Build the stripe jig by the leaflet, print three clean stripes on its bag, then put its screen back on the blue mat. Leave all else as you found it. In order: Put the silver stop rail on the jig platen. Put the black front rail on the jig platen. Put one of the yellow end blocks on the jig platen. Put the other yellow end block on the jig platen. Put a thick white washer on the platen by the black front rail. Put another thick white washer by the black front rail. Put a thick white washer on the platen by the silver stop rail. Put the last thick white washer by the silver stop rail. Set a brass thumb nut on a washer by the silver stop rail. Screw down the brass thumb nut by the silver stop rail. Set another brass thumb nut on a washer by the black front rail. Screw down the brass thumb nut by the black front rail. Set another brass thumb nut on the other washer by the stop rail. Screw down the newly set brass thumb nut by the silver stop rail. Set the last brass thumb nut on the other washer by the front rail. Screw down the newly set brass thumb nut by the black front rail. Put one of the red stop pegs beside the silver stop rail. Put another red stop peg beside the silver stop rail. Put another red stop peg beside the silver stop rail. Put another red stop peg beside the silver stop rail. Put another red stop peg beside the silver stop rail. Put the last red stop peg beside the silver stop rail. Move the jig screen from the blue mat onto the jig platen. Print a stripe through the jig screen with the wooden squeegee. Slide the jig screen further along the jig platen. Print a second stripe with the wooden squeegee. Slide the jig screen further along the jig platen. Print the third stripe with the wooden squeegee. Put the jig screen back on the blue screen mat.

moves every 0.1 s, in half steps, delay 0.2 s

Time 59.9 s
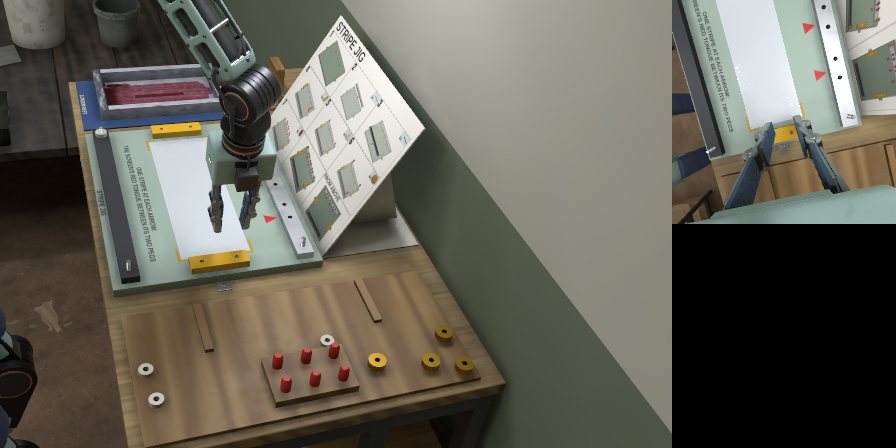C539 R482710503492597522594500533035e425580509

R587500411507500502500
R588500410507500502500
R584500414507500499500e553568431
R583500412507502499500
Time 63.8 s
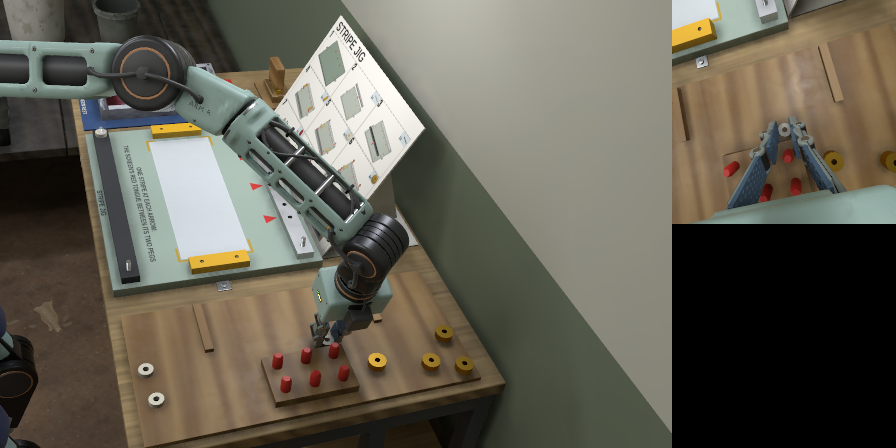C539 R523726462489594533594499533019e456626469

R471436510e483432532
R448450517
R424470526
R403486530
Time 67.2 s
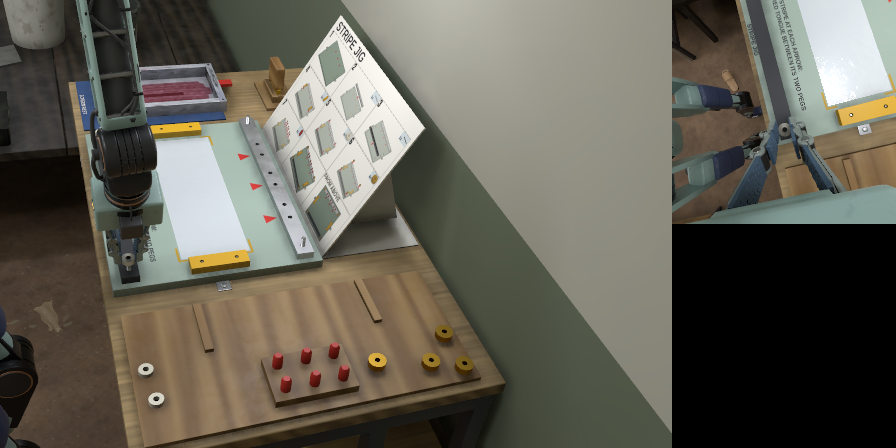C539 R440717488490594534595499532019e424572490

R500510500
R500510500
R500510500
R500510500
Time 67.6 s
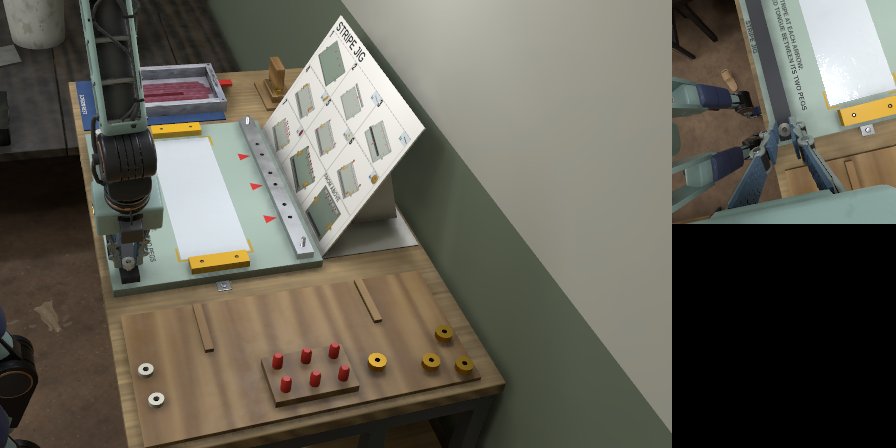C539 R440720488490594534595499532019e426573490

R500508500
hold
hold
R500500500500500500512
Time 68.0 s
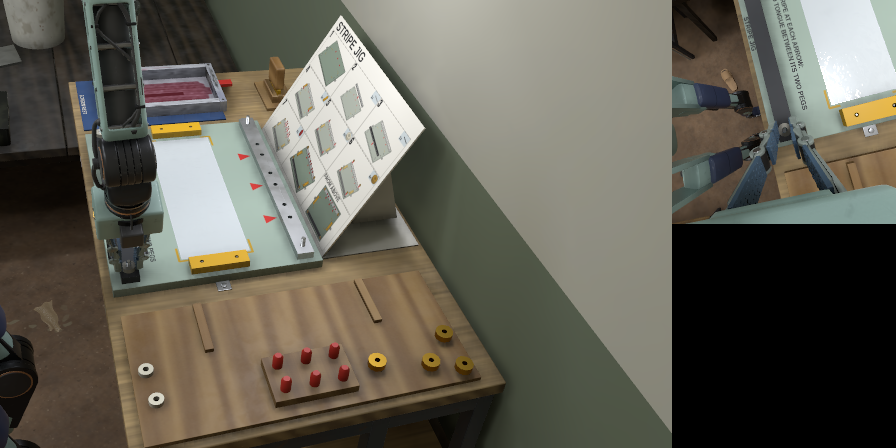C539 R440721488490594534595499532019e427575490

hold
hold
R500502500
R500500500
R500488500
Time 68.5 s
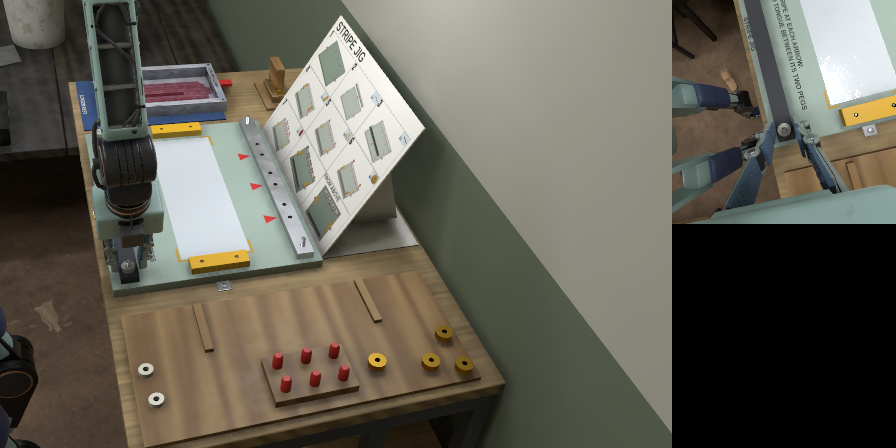C539 R440721487490594534595499532032e427575490

R500474500
R502458496499500499500
R503452489497500500500
R509462471497500500500
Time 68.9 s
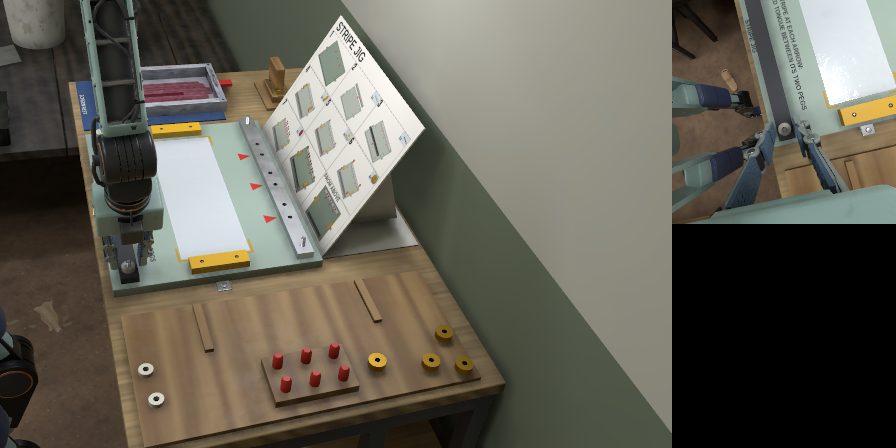C539 R440719487490594534595499532032e425573490

R517476450494500500503
R525490423490500498500
R532498407489500497500
R536500393488500495500
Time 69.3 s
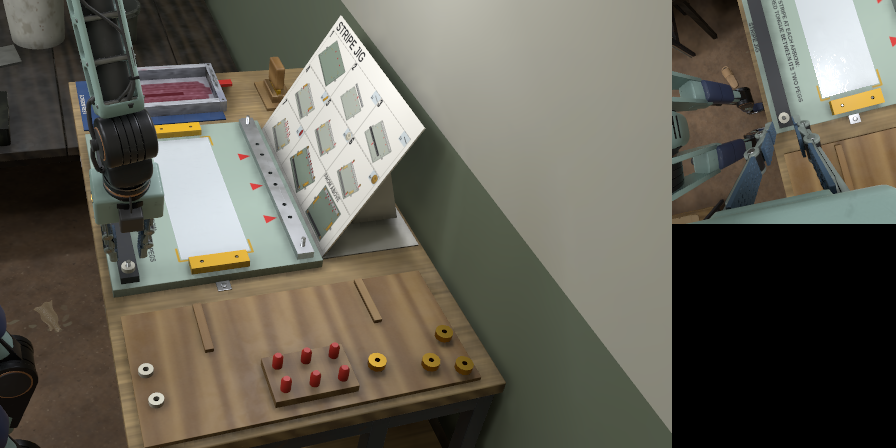C539 R441711483491594532595499532031e419567489

R536502390486500496500e532520482
R533502393486500496500e533524483
R531508400486500496500
R524522419489500497500
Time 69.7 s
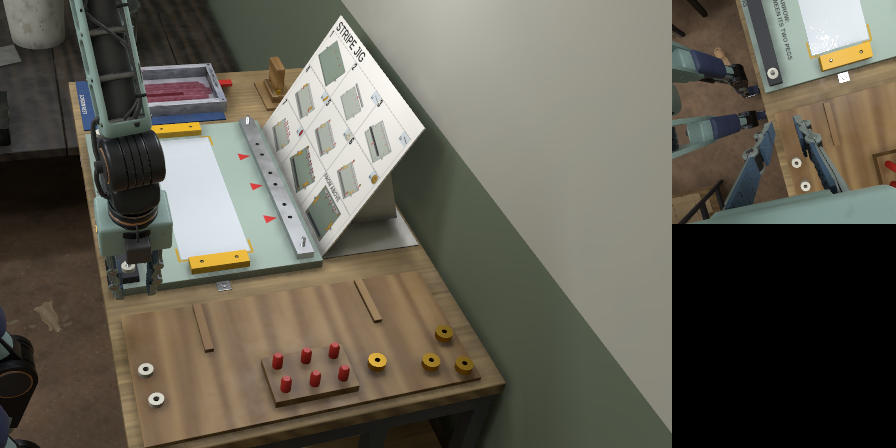C539 R448710462493597524595499532035e424570484

R519536440492500497500
R513546464
R507548483497500500500
R503538495497500500500
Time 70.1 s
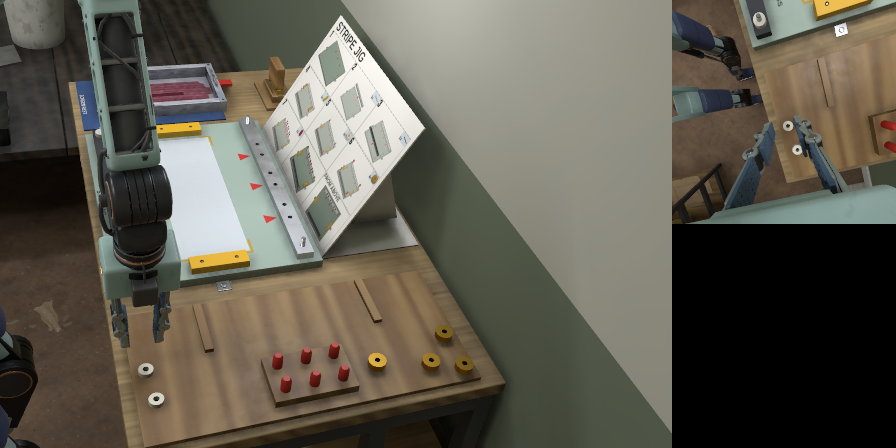C539 R455715441495599515595500532035e432577478

R501524499
R500510500
hold
R500500500
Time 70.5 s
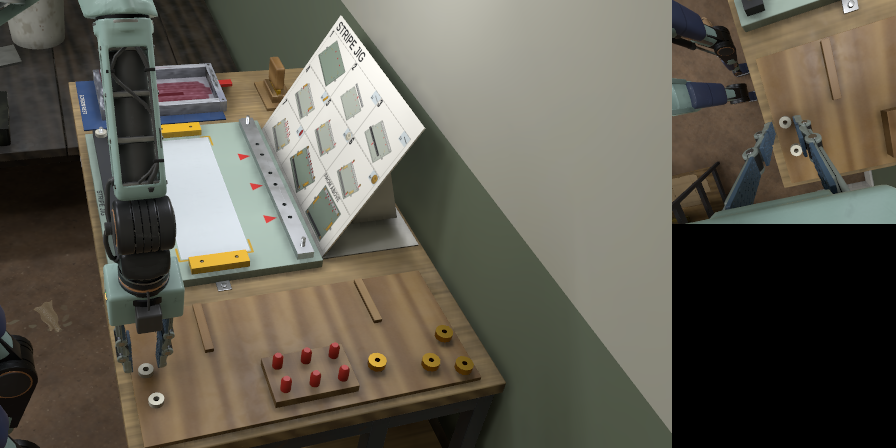C539 R456723439495599514595500532035e437583475

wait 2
R500502500
R500506503501500499500
R501508504
R501508501
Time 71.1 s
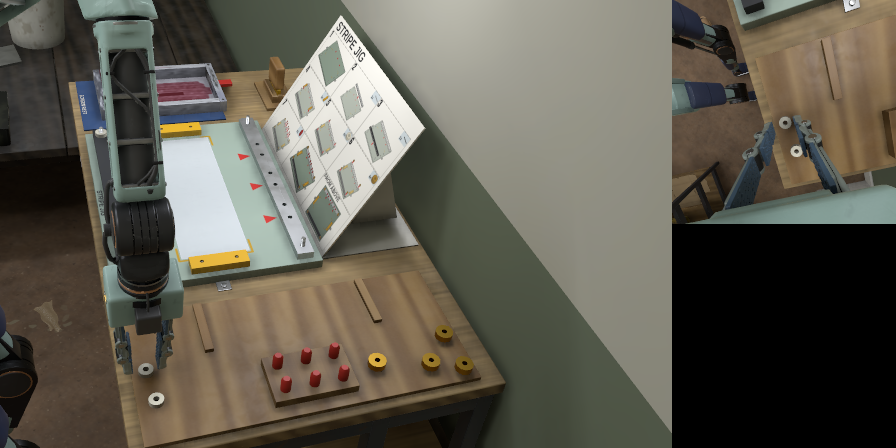C539 R456723439496599513595500532035e437583475

R501510501
R500512500
R500510500
R500510500
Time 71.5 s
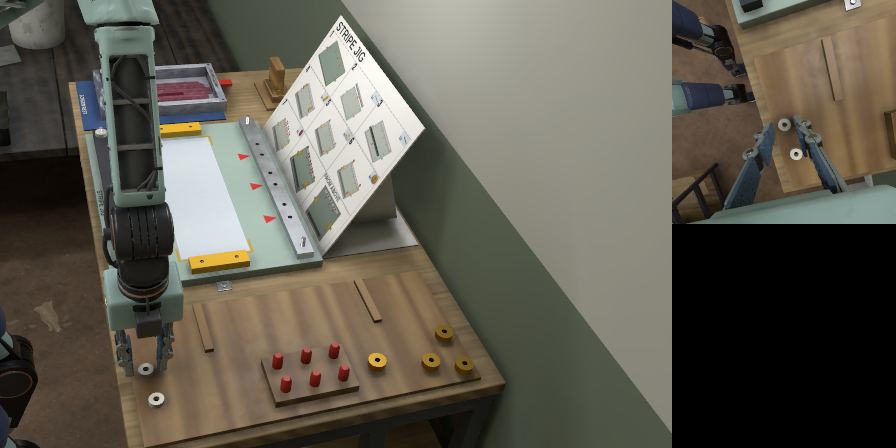C539 R456725439496599514595499532034e438584474

R500508500
hold
R500502500
R500502500499500499465
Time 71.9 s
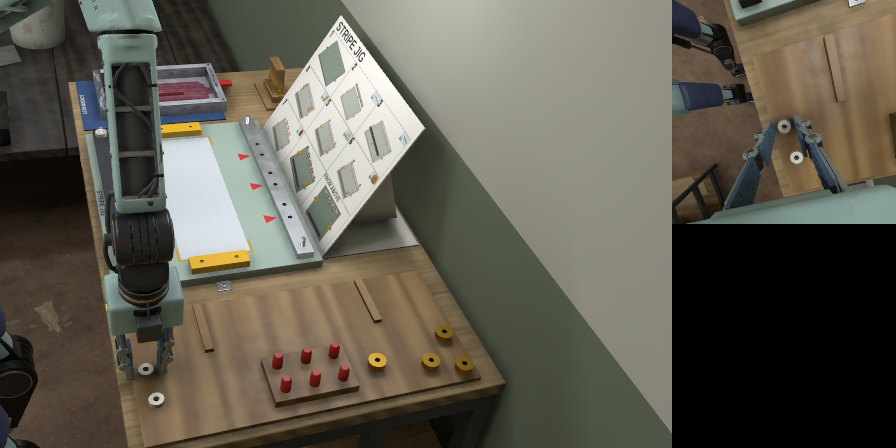C539 R456728439496599514595499532034e439585473

hold
hold
R500500500
hold
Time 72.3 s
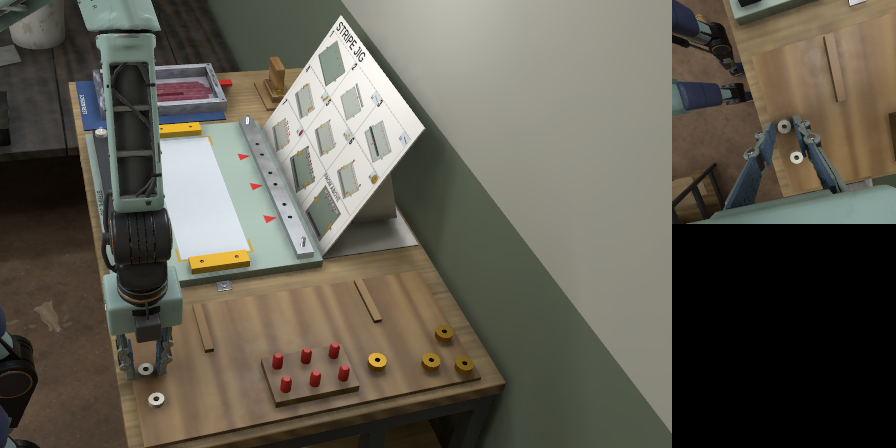C539 R456728439497599513595499532028e439585473

hold
hold
hold
hold
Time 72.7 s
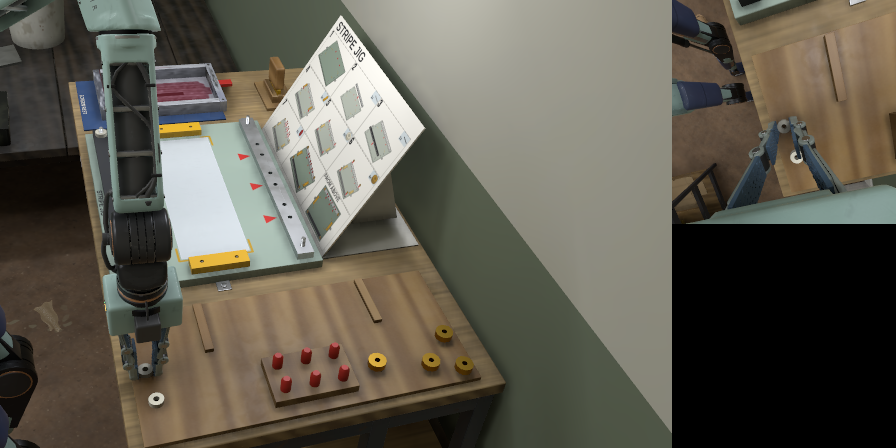C539 R456728439497599514595499532021e439585473

R500500500500500500514
hold
R500498500500500500490
R500498500500500500468
hold
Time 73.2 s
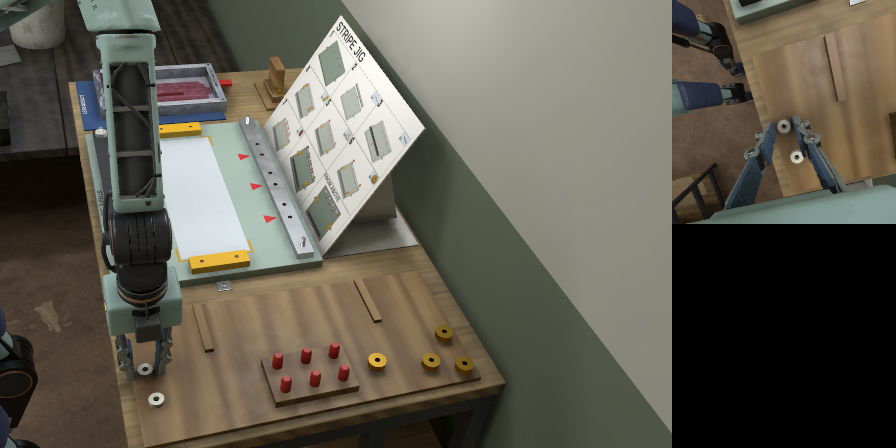C539 R456728439497599513595499532035e439585473

hold
hold
hold
hold
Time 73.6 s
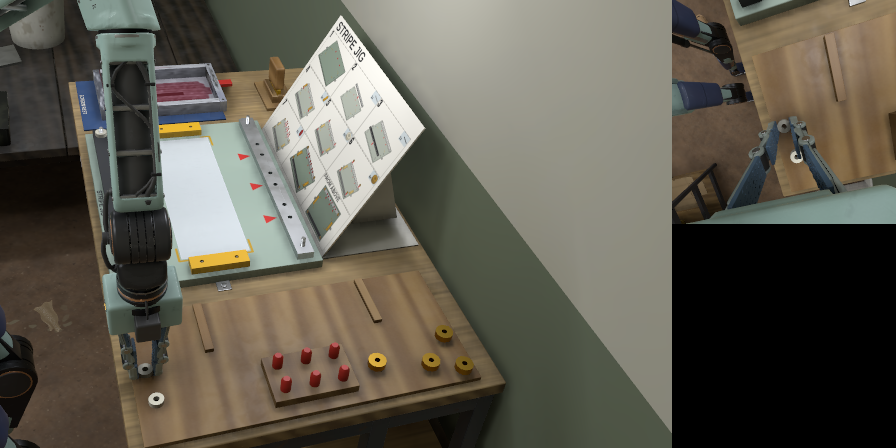C539 R456727439497599514595499532021e439585473

hold
R500488500
R501470501
R504446504
R508432509
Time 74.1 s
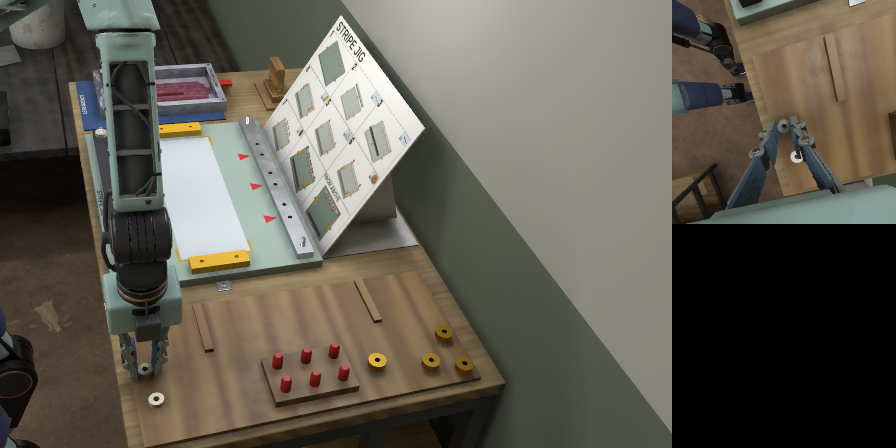C539 R456726439497599514595499532020e438584473

R520436525
R533454546
R553474568
R567490587
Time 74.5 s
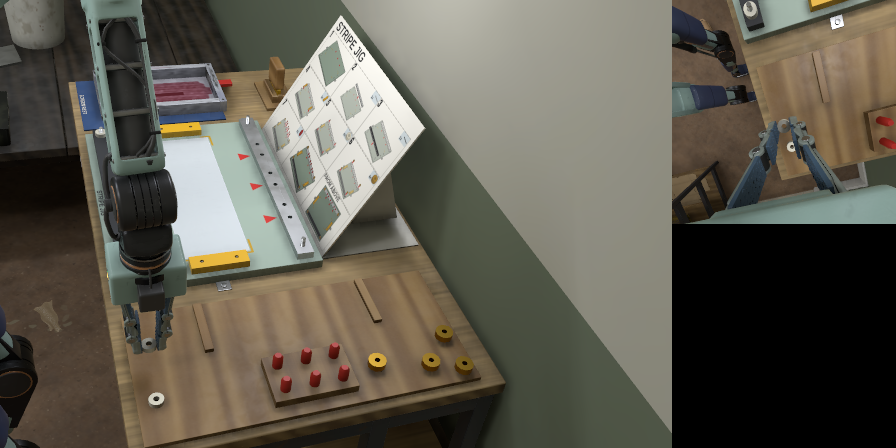C539 R458714442497599514595498532020e431576479

R573500596
R575500599
R574500598e507526558
R577500601
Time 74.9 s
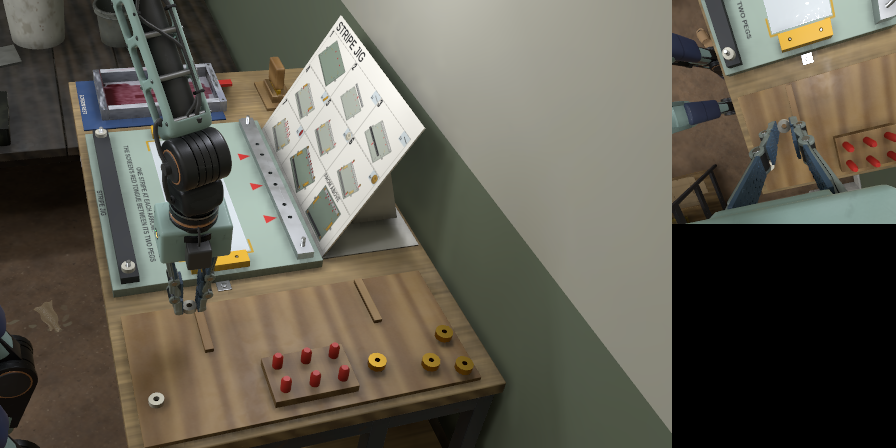C539 R471710460496599513595500532020e430577490

R577500601
R577500601
R574500598
R574500598
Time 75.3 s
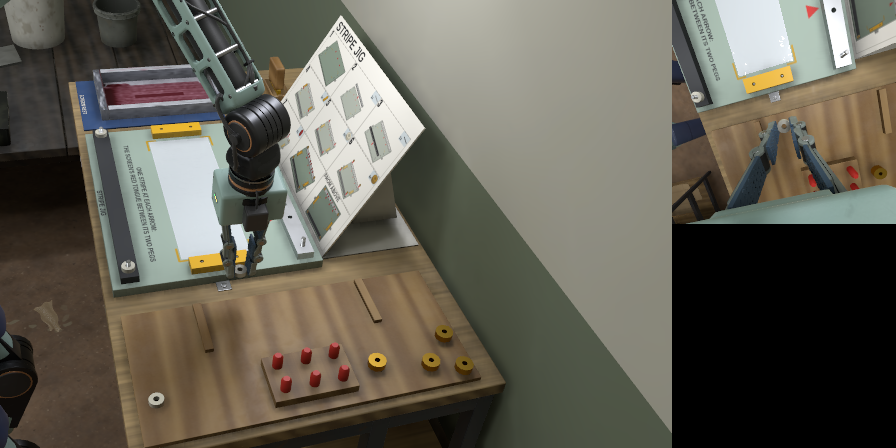C539 R488710482495599513595500532020e432584503

R567500587
R560502575
R544510555
R528518537
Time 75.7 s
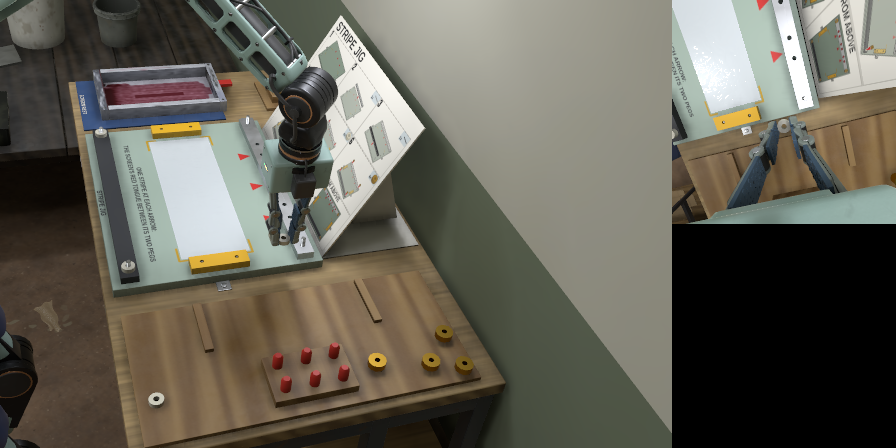C539 R503710503495599513595500532020e435593511

R515522519
R507520505
R501512499
hold
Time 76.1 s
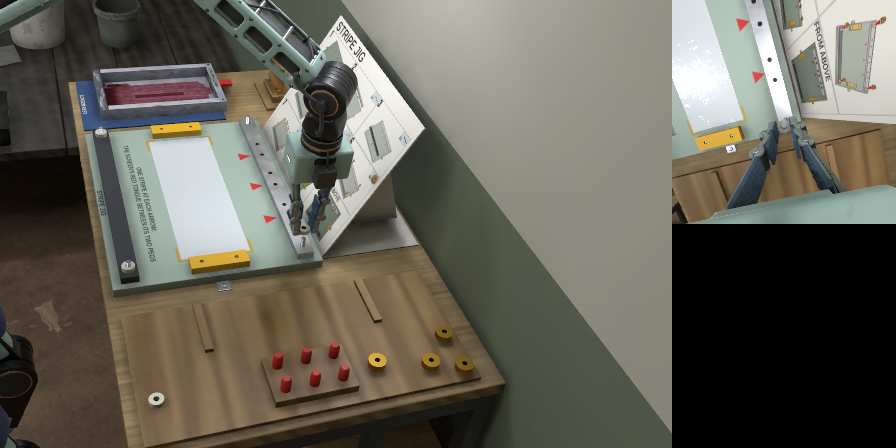C539 R510713512495599514595500532020e438600513

hold
hold
hold
R500502500
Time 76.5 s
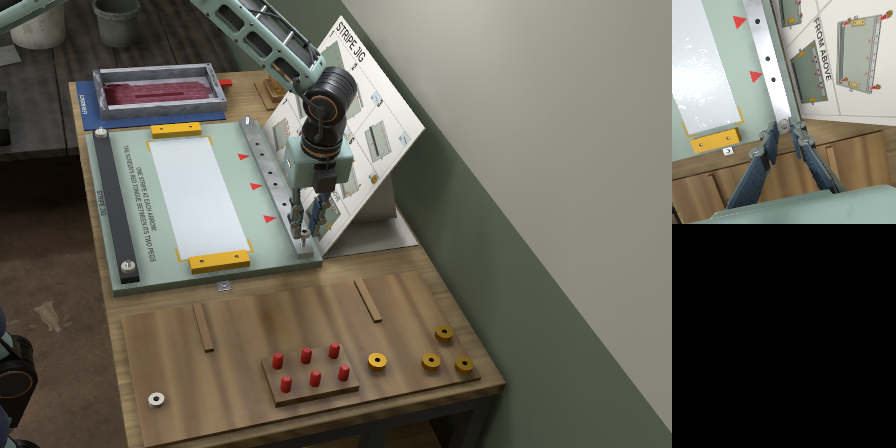C539 R510715512496599514595499532020e439601513

R501504501
R500508503
R499510501
R500508500
R500506500
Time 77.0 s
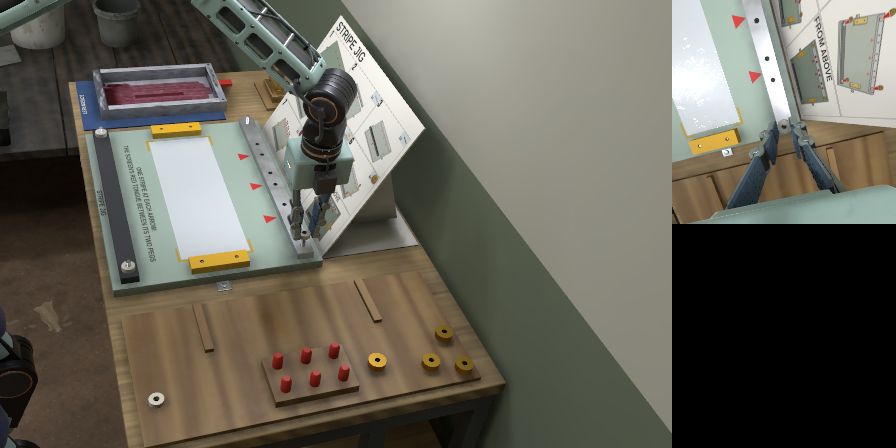C539 R510716512496599514595499532020e439601513

R500506500
R500506500
R500508500
R500508500499500501500
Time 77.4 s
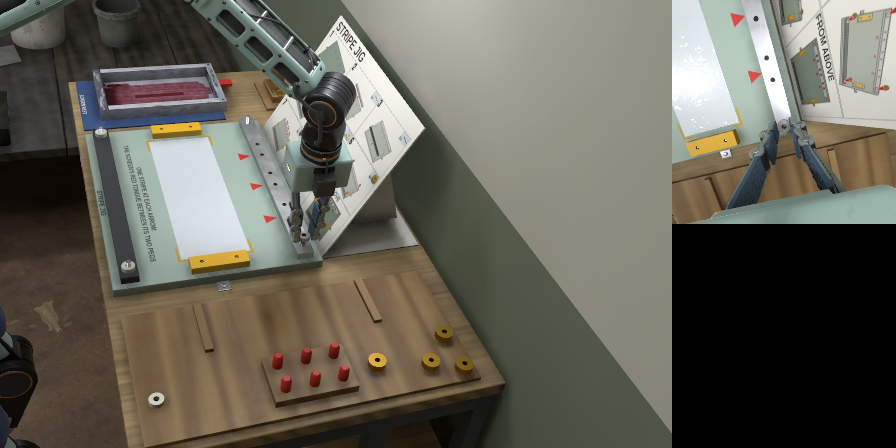C539 R510717512496599514595499532020e439602513

R500510500
R500510500
R500512500
R500510500
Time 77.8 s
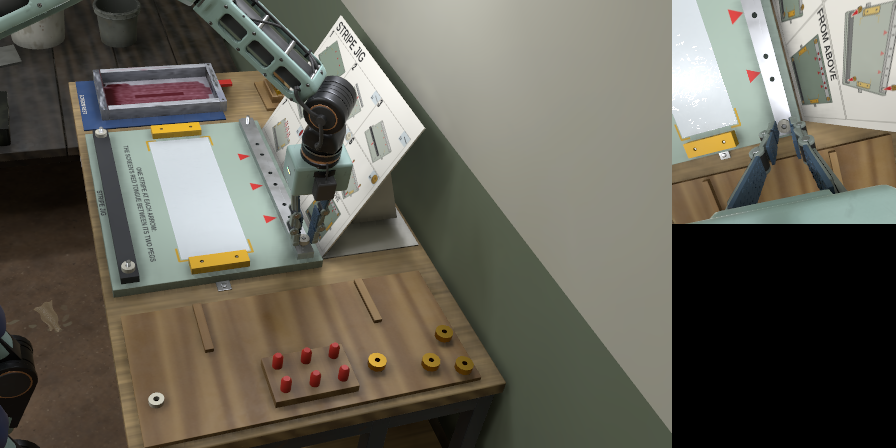C539 R510719512495599513595500532020e440604513

R500510500
R499506499e500506506
R499504499
hold
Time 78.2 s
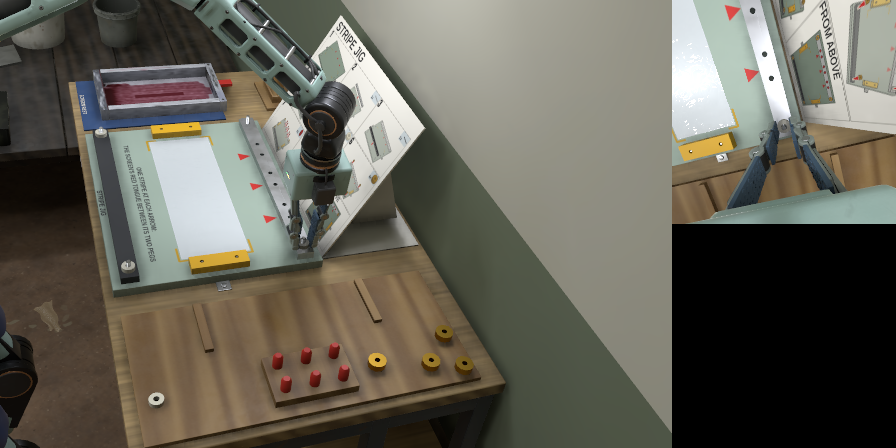C539 R510721512495599514595500532020e441605513

hold
R500500500
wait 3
R500500500500500500511
hold
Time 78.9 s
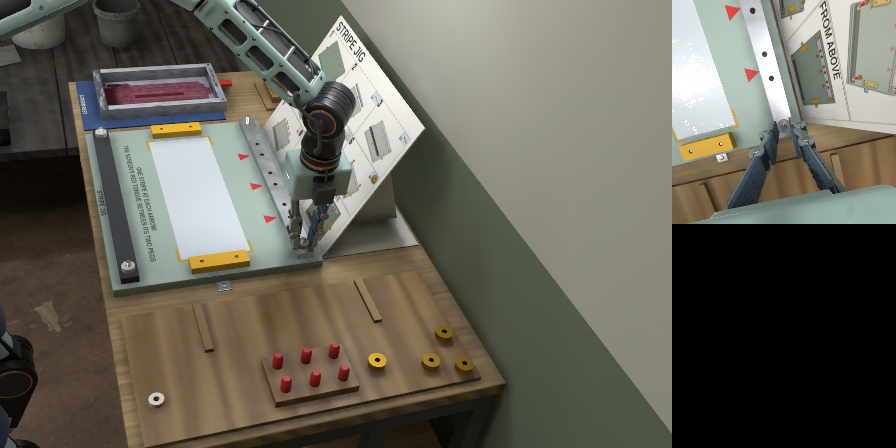C539 R510721512495599514595500532020e440605514

hold
hold
R500496500
R500486500
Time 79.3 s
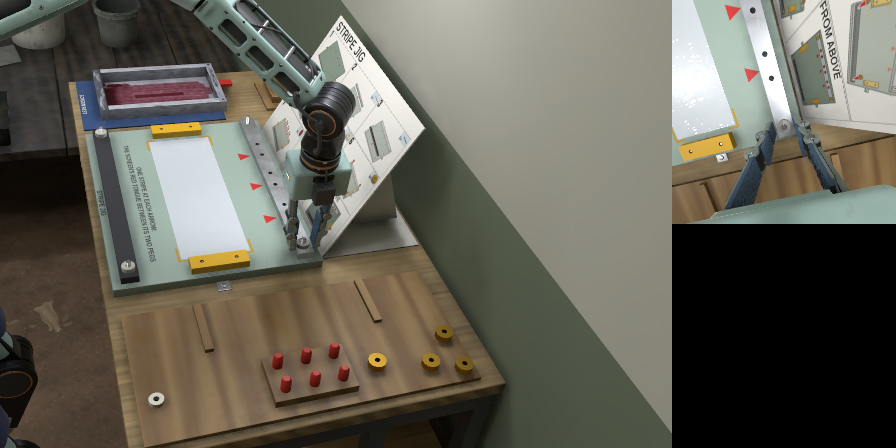C539 R510721512495599514595500532032e440605514

R500470497
R496454493
R490452480500500500503
R478466461
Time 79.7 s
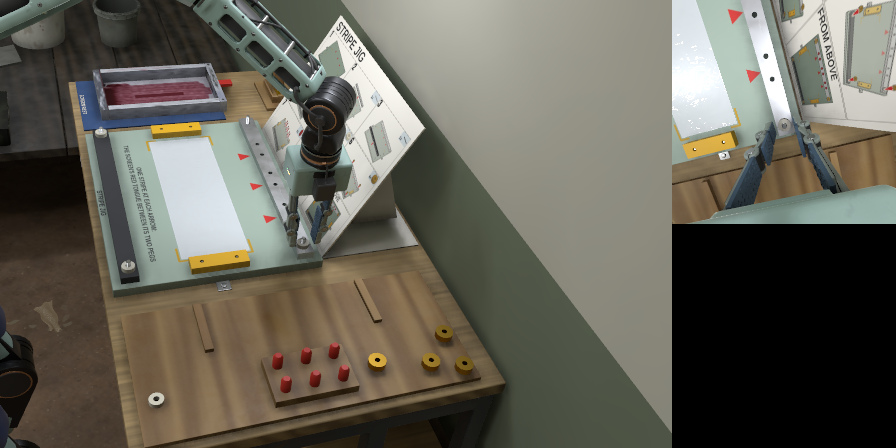C539 R510718512496599514595500532032e440603514

R465484440
R451494415
R443498398
R441500395e494466463
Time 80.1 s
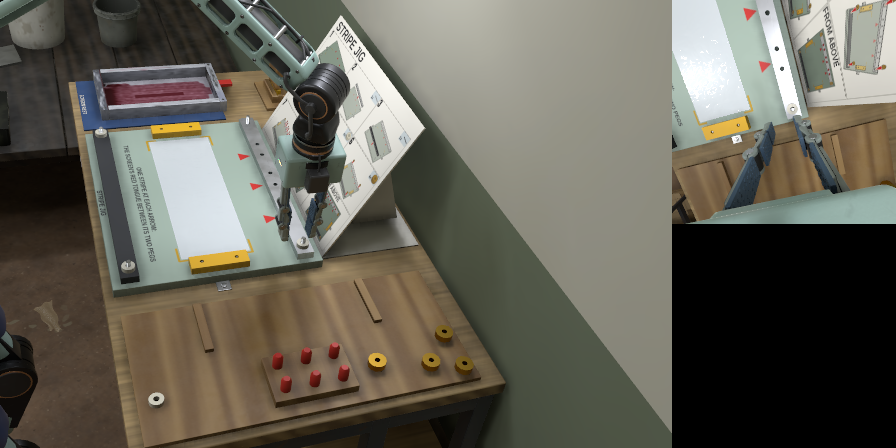C539 R506710504496599514595499532035e436595511

R437500390
R437500390
R438500392
R439500393
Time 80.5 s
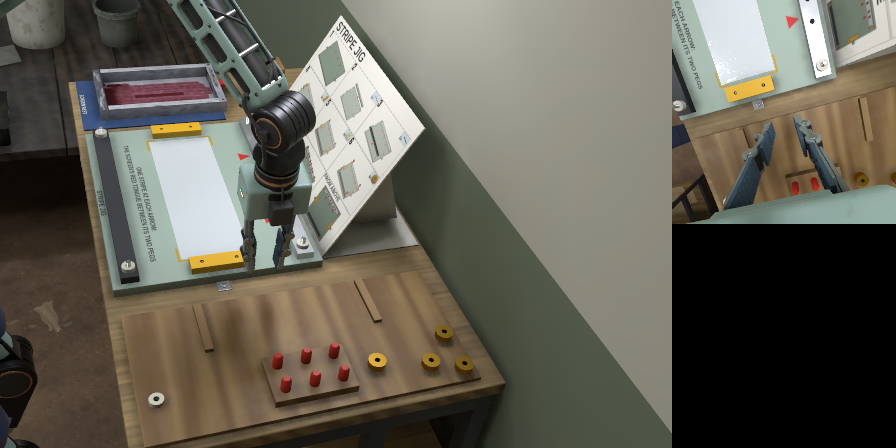C539 R495710484496599514595499532035e435586502

R439498393
R438498392
R439500393e504496448
R442500396500500503500
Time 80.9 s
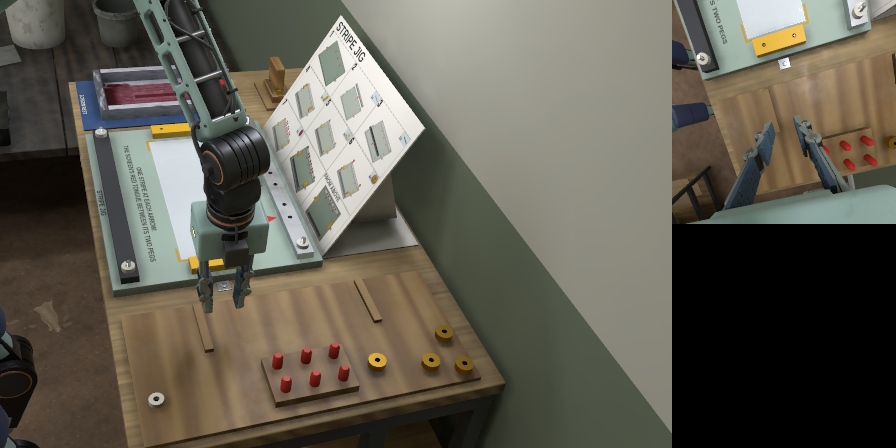C539 R480710457497599514595499532035e434581489

R446506406
R456522421
R468538443
R482548468
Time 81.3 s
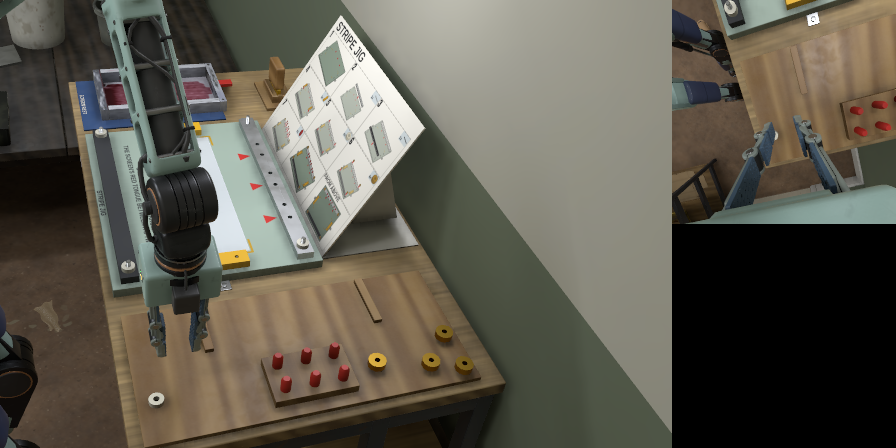C539 R467711434496599514595499532035e435580476

R492548485
R497538494
R499522499
R500510500
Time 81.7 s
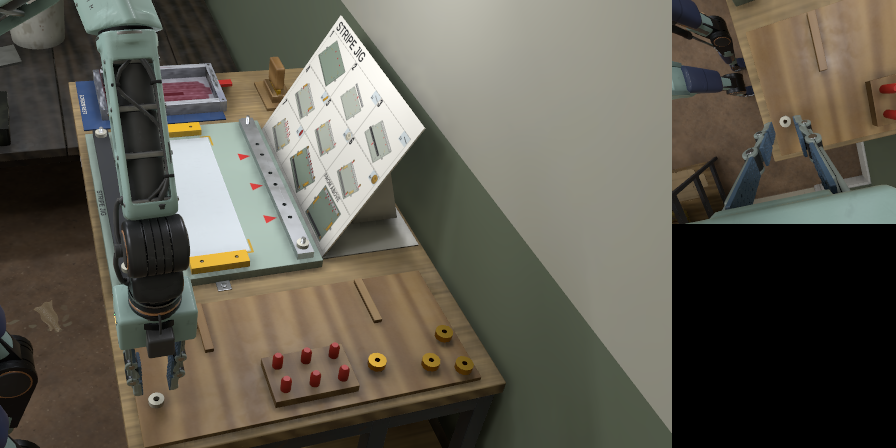C539 R462720426496599514595500532035e439586468

hold
hold
hold
hold
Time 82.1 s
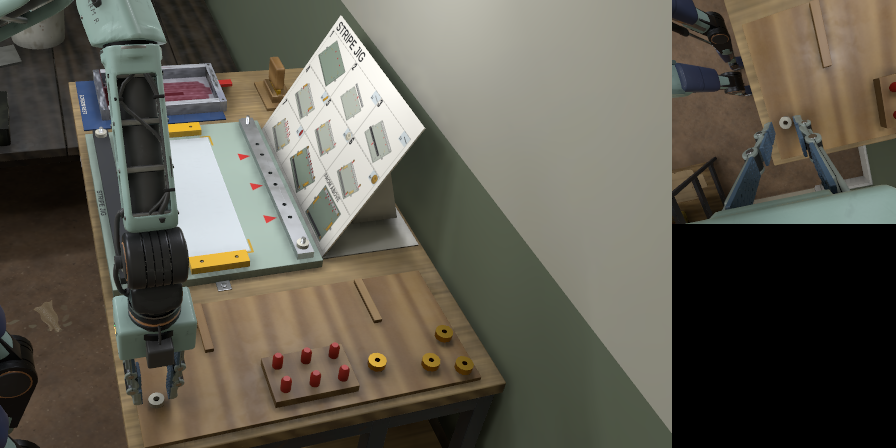C539 R462723425496599514595500532035e440588467

hold
R501504501
R503508503501500499500
R503510503
R500510500
R500510500
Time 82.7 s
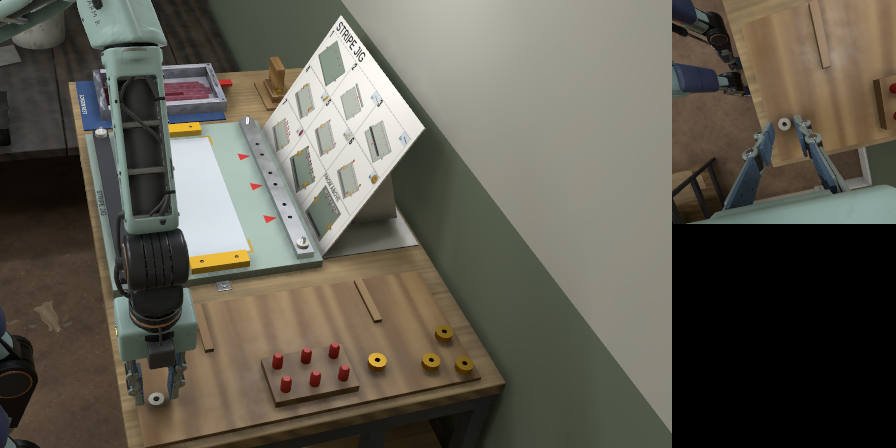C539 R462724426496599514595499532035e441588467

R500510500
R500510500
R500510500
R500506500
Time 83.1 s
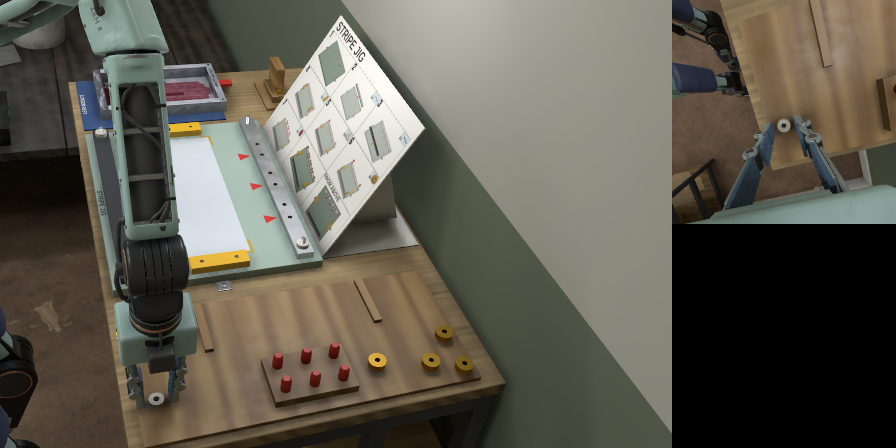C539 R463726426496599514595499532035e441589466

hold
R500500500499500499465
hold
R500500500500500500500
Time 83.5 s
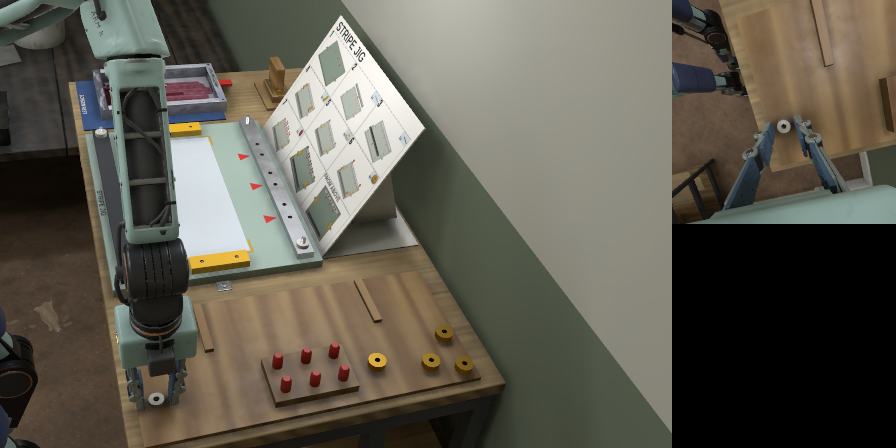C539 R463727426496599514595499532035e442590465

hold
hold
hold
hold
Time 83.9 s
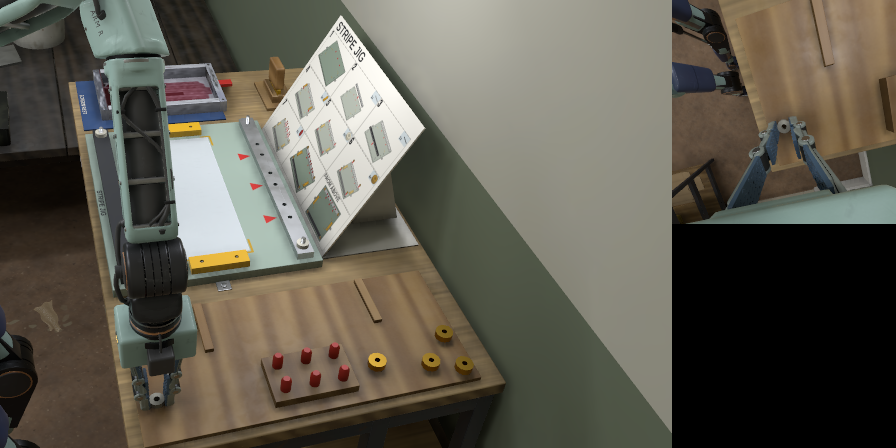C539 R463728426497599514595499532020e442590466

hold
R500488500
R499472501
R500450506
R502434511e474462531
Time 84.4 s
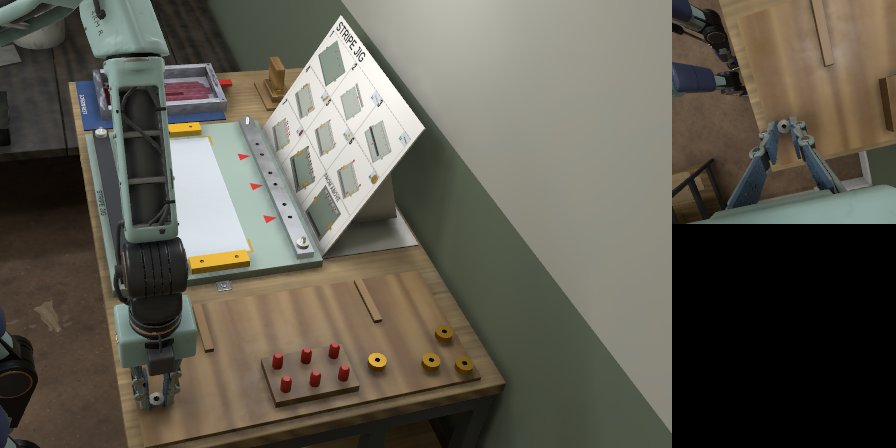C539 R463727426497599514595499532020e441589466

R503436530
R504452553
R507472580
R509490600
